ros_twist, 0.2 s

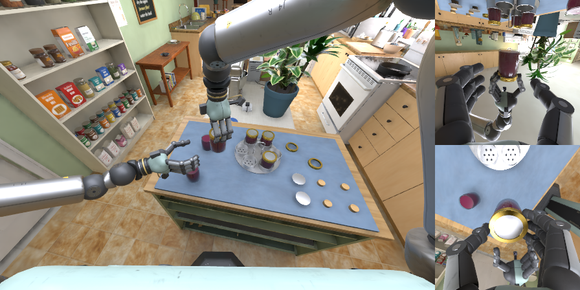R 536 6 1168, 1 -1 -100, -92 -40 0, 61, tips 0 -38 145, 23 33 146, 0 41 146, -23 32 147. L 481 109 1117, 43 -90 -2, 90 43 1, 83, tips 0 52 145, 23 -49 147, 0 -49 147, -23 -49 147. Base. Camera 134 3 1543, 67 1 -74, 1 -100 0

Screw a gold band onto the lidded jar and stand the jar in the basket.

right_twist: {linear: {x: -0.019, y: 0.000, z: 0.048}, angular: {x: 0.00, y: 0.05, z: 0.86}}
right_gripper: {position: 0.046}
right_thumb: {thumb_x: 0.000, thumb_y: 0.000, thumb_z: 0.000}
right_index: {index_x: 0.000, index_y: 0.000, index_z: 0.000}
right_middle: {middle_x: 0.000, middle_y: 0.000, middle_z: 0.000}
right_ring: {ring_x: 0.000, ring_y: 0.000, ring_z: 0.000}
left_twist: {linear: {x: 0.095, y: -0.208, z: 0.003}, angular: {x: -0.01, y: -0.04, z: 0.02}}
left_gripper: {position: 0.084}
left_thumb: {thumb_x: 0.000, thumb_y: 0.000, thumb_z: 0.000}
left_index: {index_x: 0.000, index_y: 0.000, index_z: 0.000}
left_middle: {middle_x: 0.000, middle_y: 0.000, middle_z: 0.000}
left_ring: {ring_x: 0.000, ring_y: 0.000, ring_z: 0.000}
cmd_vel: {linear: {x: 0.000, y: 0.000}, angular: {z: 0.00}}
